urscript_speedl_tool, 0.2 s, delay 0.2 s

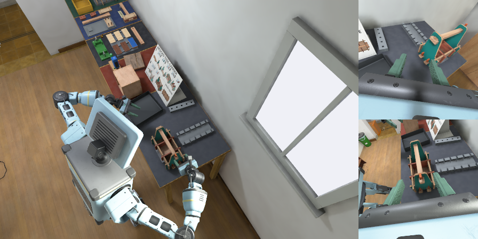R 9 1472 534, -40 57 72, 87 -1 49, 70. L -305 1543 918, 86 47 -18, -20 0 -98, 56. Base. Camera 1791, 0 87 48, 100 0 0

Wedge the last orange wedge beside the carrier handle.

halt
